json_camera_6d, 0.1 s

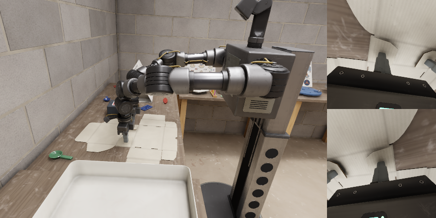R -185 96 1142, -6 95 30, 6 -29 95, 0. L -195 160 989, -4 86 51, 7 -51 86, 0. Base. Camera 581, 5 -91 -41
{"right": {"position": [-0.185, 0.096, 1.142], "rotation": [-0.996, -0.074, 0.041, 0.061, -0.292, 0.954], "gripper": 0.000}, "left": {"position": [-0.195, 0.160, 0.989], "rotation": [-0.996, -0.074, 0.041, 0.073, -0.505, 0.860], "gripper": 0.000}, "base": [0.000, 0.000, 0.000]}

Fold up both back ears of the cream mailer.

{"right": {"position": [-0.184, 0.089, 1.138], "rotation": [-0.996, -0.076, 0.041, 0.062, -0.304, 0.951], "gripper": 0.000}, "left": {"position": [-0.195, 0.155, 0.987], "rotation": [-0.997, -0.072, 0.042, 0.072, -0.495, 0.866], "gripper": 0.000}, "base": [0.000, 0.000, 0.000]}
